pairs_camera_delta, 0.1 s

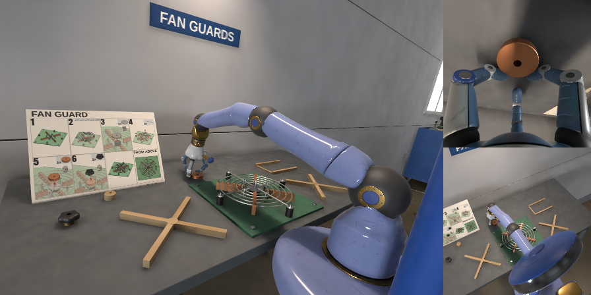R -140 117 1042, -24 88 40, -91 -6 -42, 35, tips 0 -25 133, 22 13 133, -22 13 133. Base. Camera 395, 10 -96 -25

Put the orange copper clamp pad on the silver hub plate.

position x=+17 y=+6 z=-9 rotation rx=-3.1 ry=+0.5 rz=-3.0 grip=+1 thumb thumb_x=+0 thumb_y=-1 thumb_z=+0 index index_x=+0 index_y=+0 index_z=+0 middle middle_x=+0 middle_y=+0 middle_z=+0 | base forward=+0 left=+0 turn_left=+0.0
